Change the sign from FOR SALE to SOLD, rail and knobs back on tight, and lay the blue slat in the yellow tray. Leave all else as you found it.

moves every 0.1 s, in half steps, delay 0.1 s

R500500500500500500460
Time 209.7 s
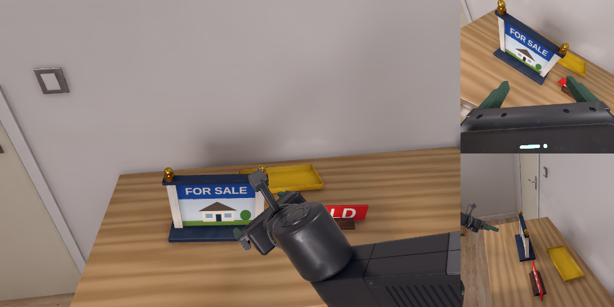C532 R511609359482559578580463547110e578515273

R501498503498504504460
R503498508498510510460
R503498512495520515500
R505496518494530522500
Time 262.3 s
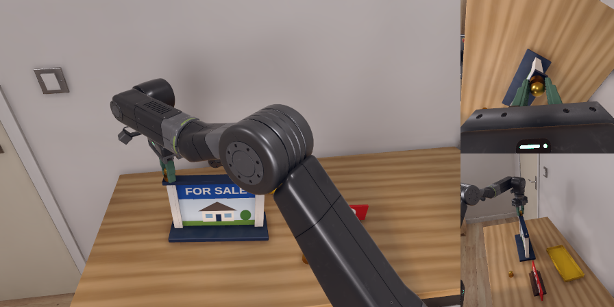C532 R454620407500600500438500578029e510552334

R501496498500388500500
R501496498502388501500
R501496498502390501500
R501496498502390501500
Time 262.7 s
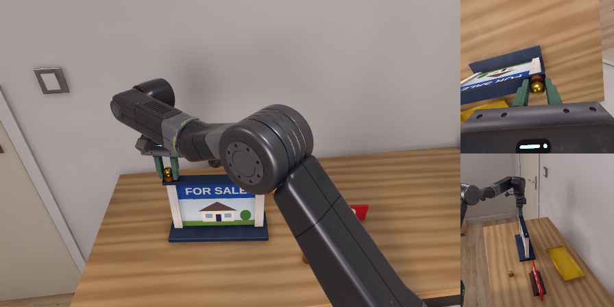C532 R454620407500600500400500507029e510552334

R501496498500388500500
R501496498500388500500
R501496498502388501500
R501496498502388501500
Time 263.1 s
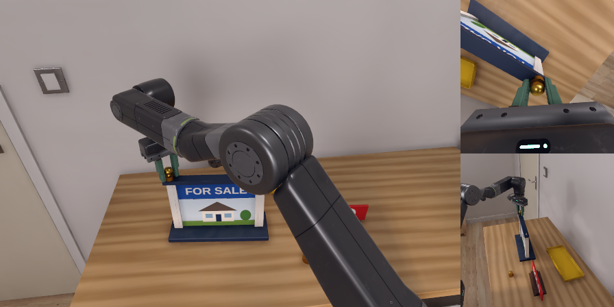C532 R454620407500600500426500432029e510552334

R501496498502388501500
R501496498502388501500
R501496498502388501500
R501496498502388501500
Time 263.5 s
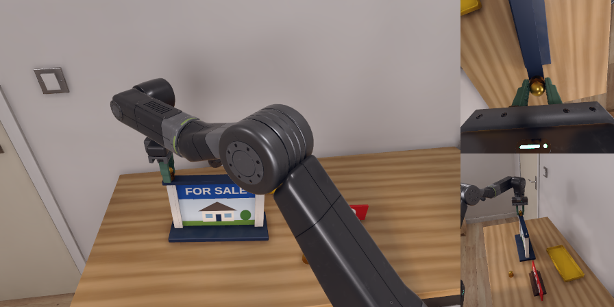C532 R454620407500600500500500400029e510552334

R501496498502388501500
R501496498502390501500
R501496498502390501500
R501496498502388501500
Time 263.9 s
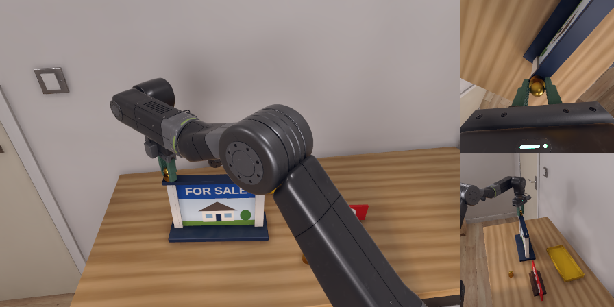C532 R454619408500600500579500439029e510552334

R501496498502388501500
R501496498502388501500
R501496498500388500500
R502496496500396500500
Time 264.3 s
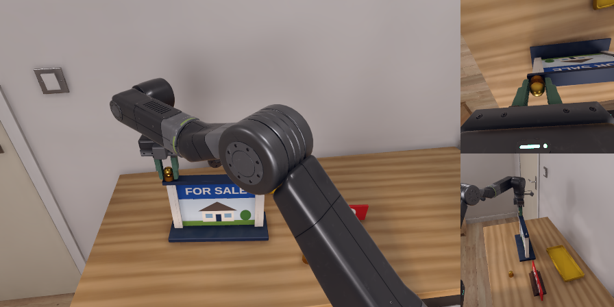C532 R454619408500600500600500507029e510552334

R502496496500434500500
hold
R502496496500496500500
hold
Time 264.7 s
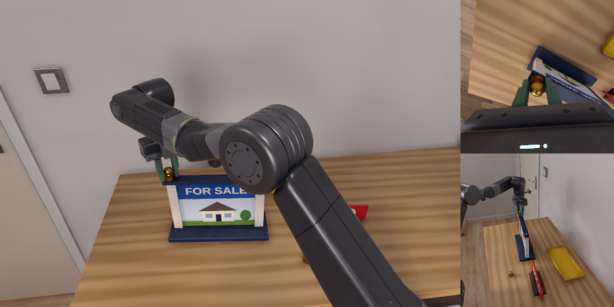C532 R454619408500600500584500554029e510552334

R501496498500498500512
R501496498500494500500
R501496498500498500500
R502496496500538500500
